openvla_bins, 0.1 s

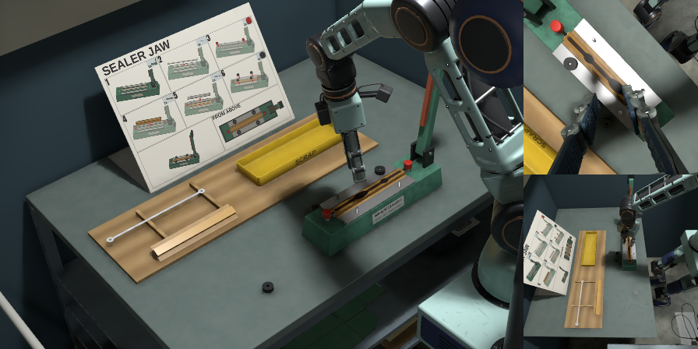R 188 -18 1653, 23 75 62, 16 60 -78, 36. Base. Camera 1151, -8 -79 -61

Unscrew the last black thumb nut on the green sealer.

136 121 134 132 157 158 66 128 128 128
